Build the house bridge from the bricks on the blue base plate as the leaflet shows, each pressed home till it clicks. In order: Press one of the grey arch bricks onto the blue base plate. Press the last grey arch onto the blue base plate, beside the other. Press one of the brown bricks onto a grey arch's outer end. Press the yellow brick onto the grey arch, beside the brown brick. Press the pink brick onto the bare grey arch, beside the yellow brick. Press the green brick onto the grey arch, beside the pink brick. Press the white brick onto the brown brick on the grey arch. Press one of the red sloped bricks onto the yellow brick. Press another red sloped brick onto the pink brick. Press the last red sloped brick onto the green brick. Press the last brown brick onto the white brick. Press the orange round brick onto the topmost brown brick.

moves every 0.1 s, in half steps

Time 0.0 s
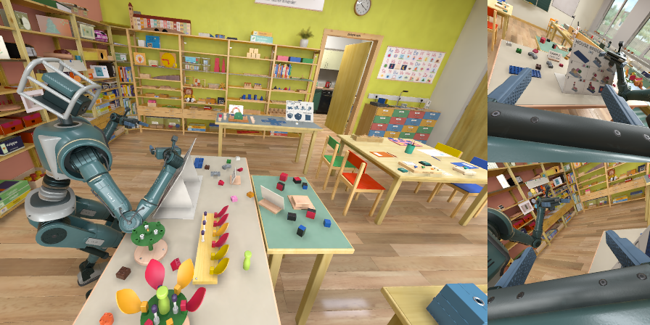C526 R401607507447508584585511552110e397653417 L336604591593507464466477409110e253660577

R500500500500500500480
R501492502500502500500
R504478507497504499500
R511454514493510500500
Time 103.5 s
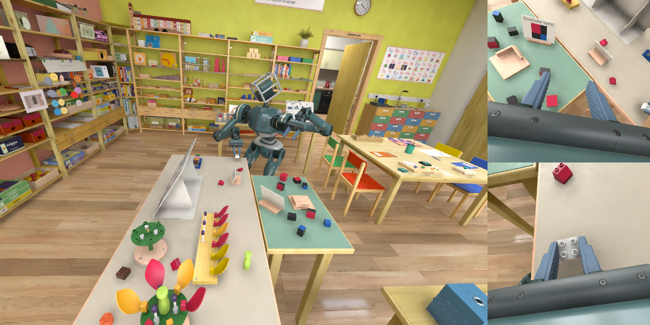C526 R501662621514572432402500480030e454655713 L580596560447566447429500571056e666595622

R429458479500504500500
R417466471500506500500
R412472467500506500500
R410476463498504501500
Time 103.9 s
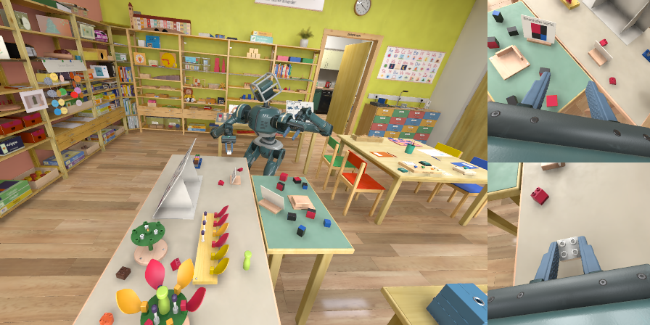C526 R484654615512572432401500484030e448648712 L580596560447566447429500571056e666595622

R408480462498504501500
R410484460500506500500
R410488460500506500500
R409492459498506501500
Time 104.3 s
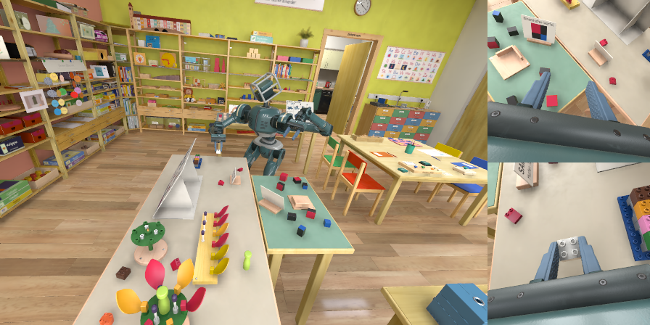C526 R463651606509572431401500487030e444643710 L580596560447566447429500571056e666595622

R409494459
R411498458500504500500
R411504458500506500500
R414510463501506502500
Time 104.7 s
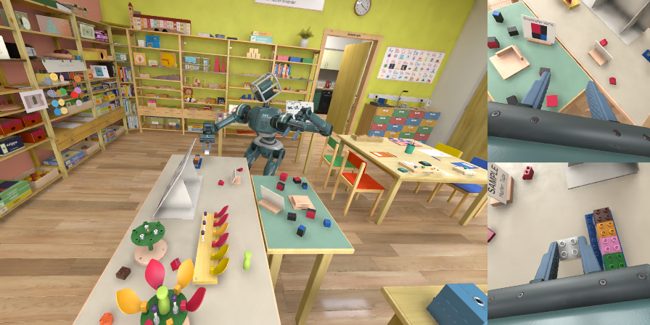C526 R445650598507572431401500490030e443637704 L580596560447566447429500571056e666595622

R423514466501506502500
R443514475
R466510484498502501500
R484506494
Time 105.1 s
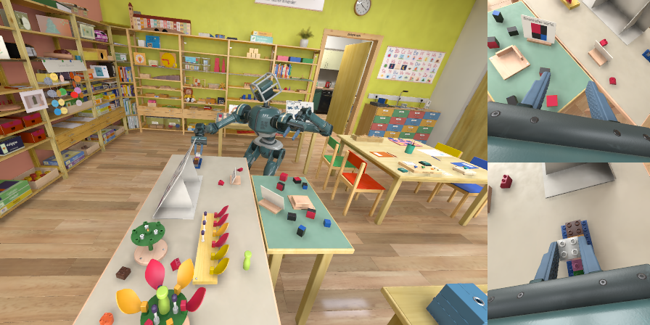C526 R430653591505572431400500493030e444634699 L580596560447566447429500571056e666595622

hold
R500500500
hold
R501500497
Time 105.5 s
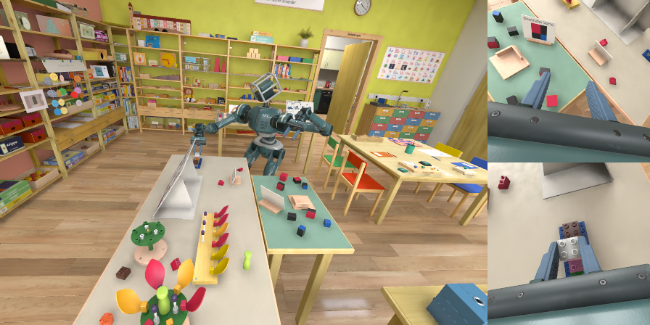C526 R429654591504572430400500494030e444634699 L580596560447566447429500571056e666595622

R500502488
R500504474
R499506458
R497510452
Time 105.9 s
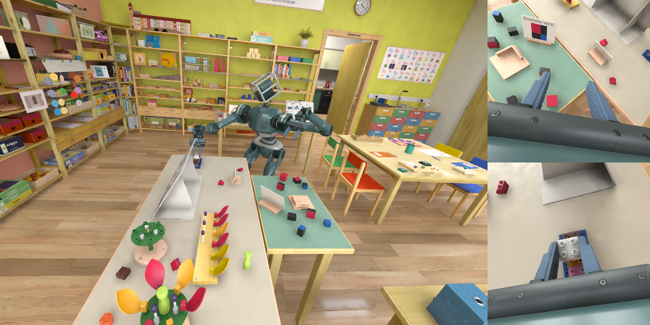C526 R429655584505572431400500493030e446632693 L580596560447566447429500571056e666595622

R497510462
R499510477
R499506491
hold
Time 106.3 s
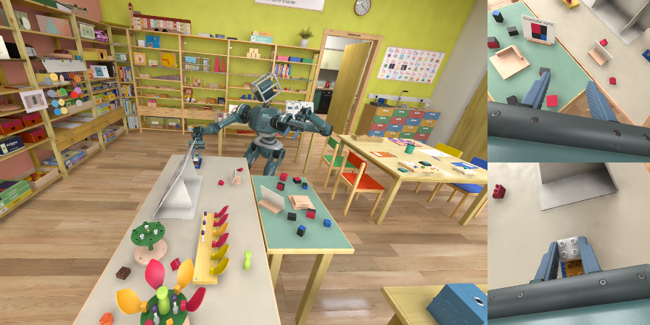C526 R429657580504572431400500494030e449631688 L580596560447566447429500571056e666595622

hold
hold
R500500500
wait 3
R499502498
R499506498
R498508501
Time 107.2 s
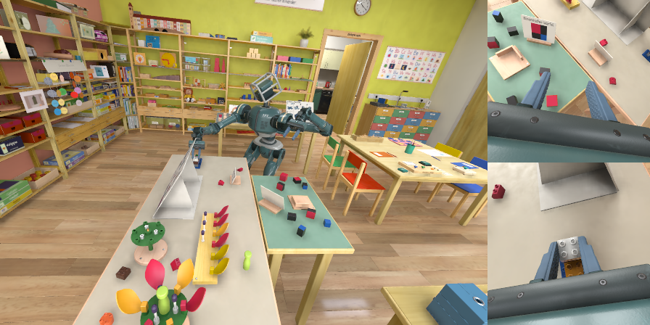C526 R428657580504572430400500493030e449631687 L580596560447566447429500571056e666595622

R498516501
R498524501503500501500
R500536500507500500500
R499544503
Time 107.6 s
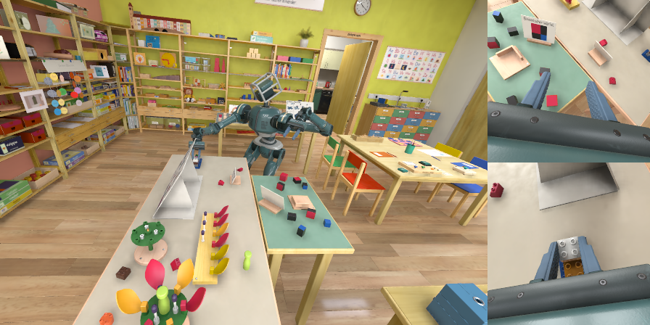C526 R428658579504572430400499493030e449631687 L580595560447566447429500571056e666595622

R499546503507500500500
R499548503
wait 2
R499532503506500501500
R498518501503500501500
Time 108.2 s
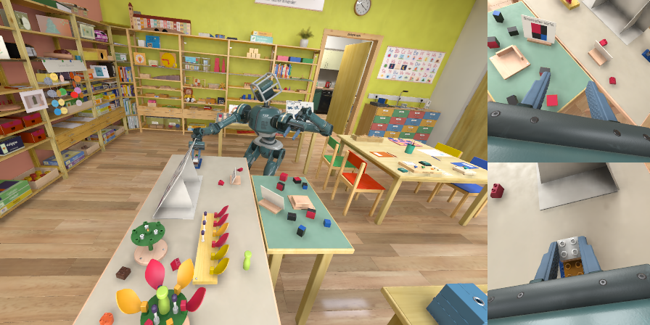C526 R428658579504571430400499493030e449631687 L580596560447566447429500571056e666595622

R500510500
R500502500500500500514
hold
hold
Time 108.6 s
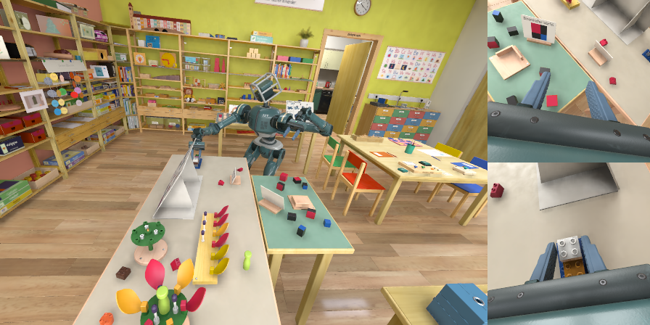C526 R428659579504571430400500493043e449631688 L580596560447566447429500571056e666595622

R500498500
hold
hold
R500492500500500500512
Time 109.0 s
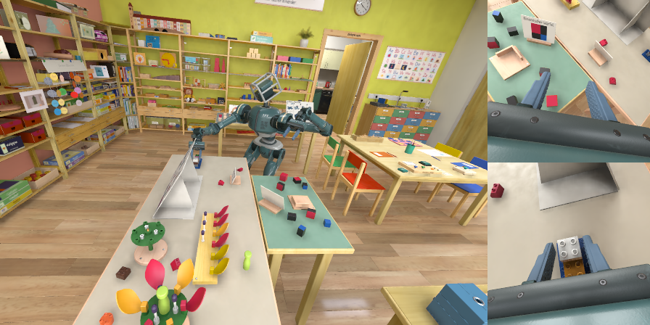C526 R428659579504571430400499493044e449631688 L580596560447566447429500571056e666595622

R500480500
R507466500500498500500e500492493
R519454500500494500500
R544452498500486500500
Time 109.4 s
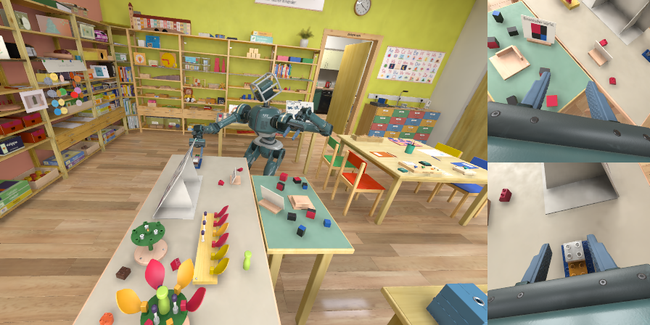C526 R430651579506571430400499491056e449629687 L580596560447566447429500571056e666595622

R564460496500480500500
R585478495499474498500
R598490494499470498500
R605502494497470499500
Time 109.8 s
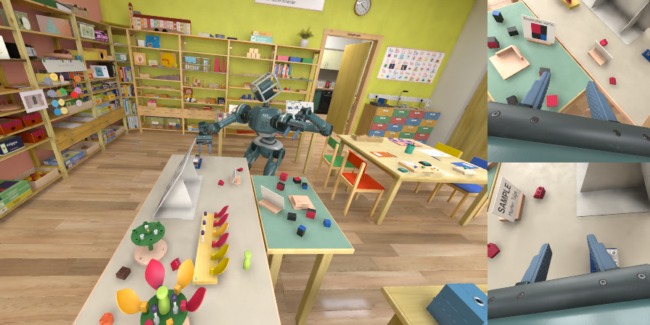C526 R445646578517571431403500476056e450629685 L580596560447566447429500571056e666595622

R605508494497470499500
R603514493499470498500
R601516494499470498500
R602520496499470498500
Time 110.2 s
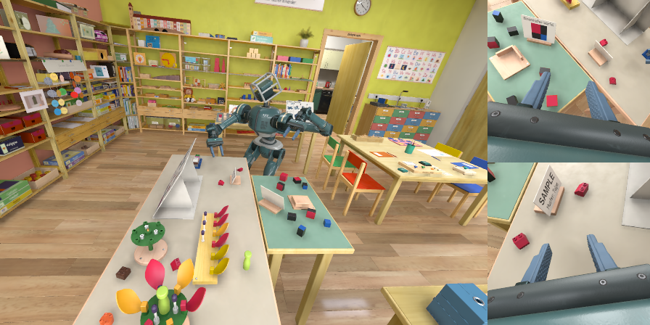C526 R471648577535569437413500452056e455633682 L580596560447566447429500571056e666595622

R599522495497470499500e535520477
R600526497497470499500
R599528498499470498500
R593528500499472498500
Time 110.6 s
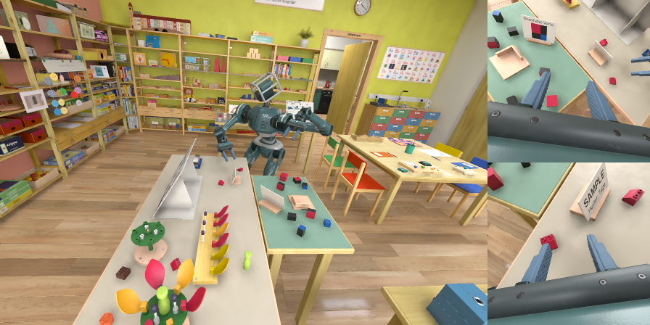C526 R494653576550568446426500433056e462636677 L580596560447566447429500571056e666595622

R584528501499474498500
R560522501500480500500
R535512503500488500500
R516506502
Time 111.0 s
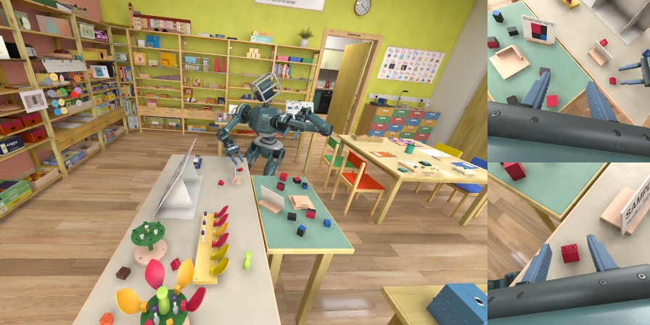C526 R508658576558567454437500422056e468638674 L580596560447566447429500571056e666595622

hold
R500500500
hold
R500502500500500500494
R500514500
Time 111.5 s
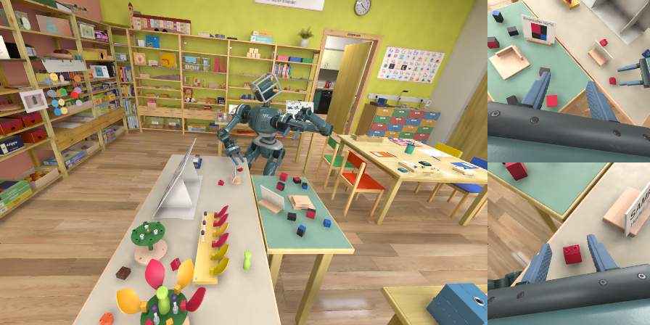C526 R508658577558567454437500422054e468638674 L580596560447566447429500571056e666595622

R503528501500502500492
R503540501
R500546500498502501500
R500536500
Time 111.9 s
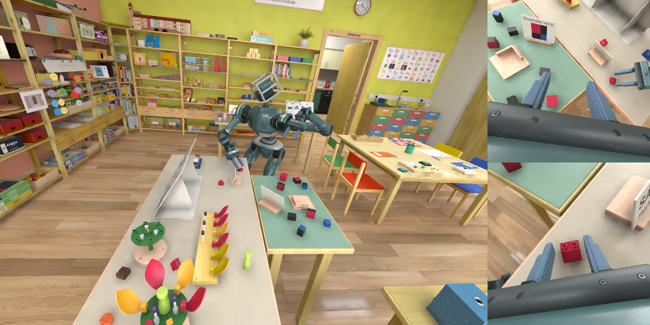C526 R509666577557567453437500423046e469642675 L580596560447566447429500571056e666595622

R500520500
R500508500
hold
hold
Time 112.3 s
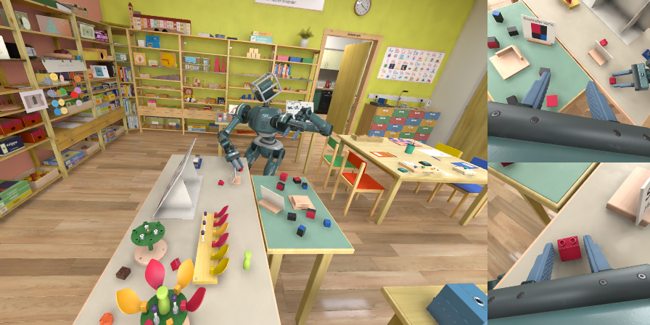C526 R509669577557567453436499423046e470643676 L580596560447566447429500571056e666595622

R500498500499500498460
R500498500499500498460
R500500500502500499460
R500500500502500499464
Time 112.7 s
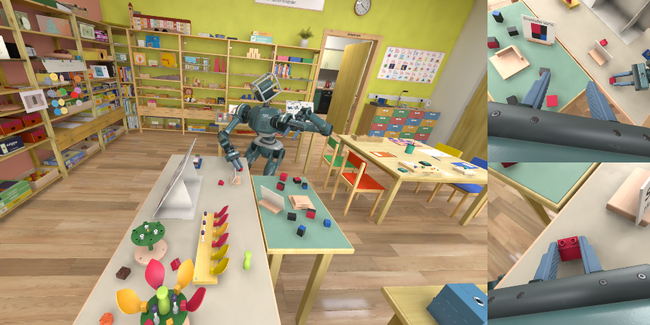C526 R509669577557567453436500423031e470643676 L580596560447566447429500571056e666595622

R500500500500500500500
hold
hold
hold
R500492500
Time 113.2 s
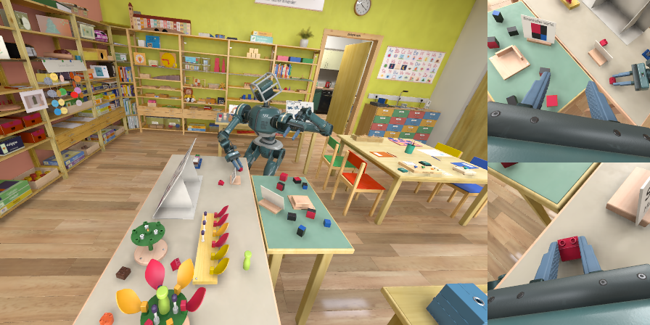C526 R509669577557567453436500423030e470643676 L580596560447566447429500571056e666595622

R497482499500502500500
R487468501500504500500
R471456507500508500500
R447454510500516500500e473496517
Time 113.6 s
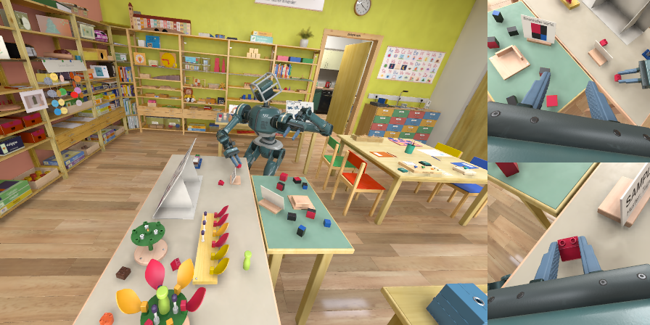C526 R504661578555567450432500426030e467641677 L580596560447566447429500571056e666595622

R427458512500522500500
R413464513500526500500
R407466515500528500500
R404470514500528500500
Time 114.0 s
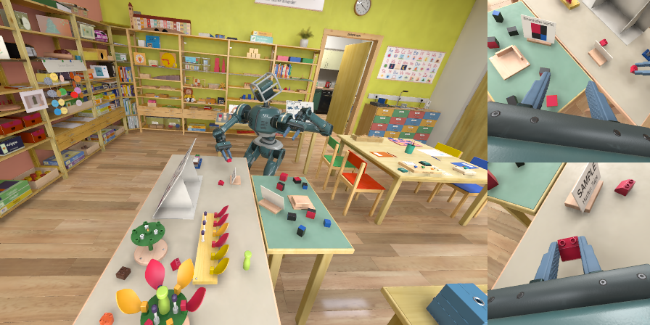C526 R484653581543567440419500442030e458640683 L580596560447566447429500571056e666595622

R404474514500528500500
R403476515500528500500
R398478516500528500500
R401482516499528498500
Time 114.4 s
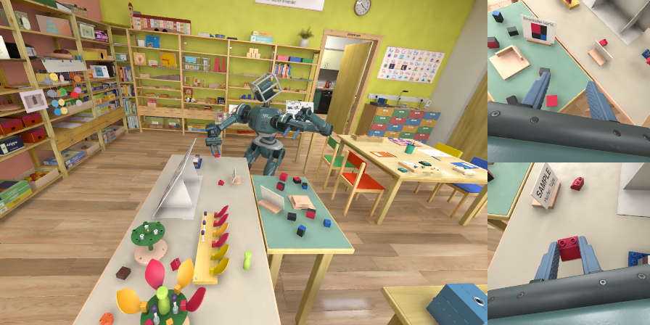C526 R462648584529567432408500460030e451637690 L580596560447566447429500571056e666595622

R399486517500528500500
R399492517500528500500e482494524
R399496517500528500500e485496521
R405506519500526500500
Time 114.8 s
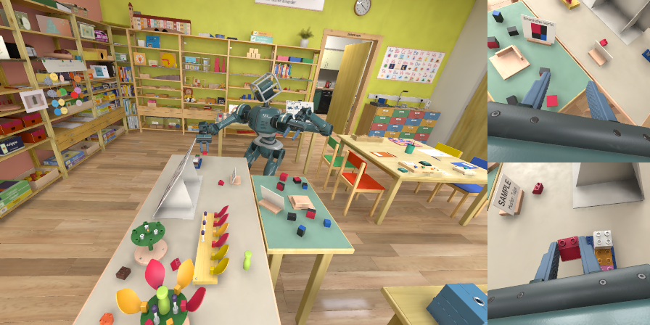C526 R440646588514567427402500481030e446635696 L580596560447566447429500571056e666595622

R414510518500524500500
R437512512500518500500
R460512509500512500500
R483506504
